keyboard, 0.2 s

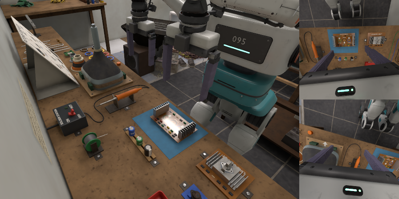R -38 373 772, 0 100 0, 68 0 -73, 128. L 103 307 450, 0 100 0, 68 0 -73, 128. Base. Camera 517, 0 63 78, 100 0 0

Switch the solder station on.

R> a1 r1 w2 k1 e1
